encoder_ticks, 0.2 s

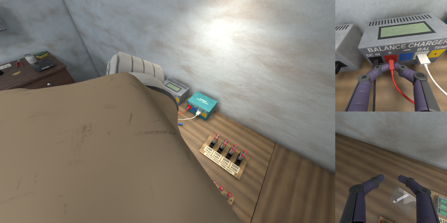R joints 27 46 -61 118 54 -96 131, 424 -378 1018, 52 -37 -77, -58 -82 0, 31, tips 0 -24 146, 0 24 146. L joints -28 35 44 51 -25 10 119, 180 772 875, 67 46 -58, 53 -84 -6, 6, tips 0 13 146, 0 -10 145. Torso joints 659. Base. Head 75 50. Camera 31 75 1524, 17 62 -77, 97 -26 0
2353,2571,1351,3392,2661,954,3542,31,0,-24,146,0,24,146,1727,2452,2551,2624,1766,2167,3405,6,0,13,146,0,-10,145,659,0,0,2048,2901,2617

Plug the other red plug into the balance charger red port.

2355,2570,1351,3391,2660,953,3543,31,0,-23,146,0,24,146,1756,2473,2536,2587,1767,2174,3400,0,0,-18,127,0,32,114,659,0,0,2048,2901,2617
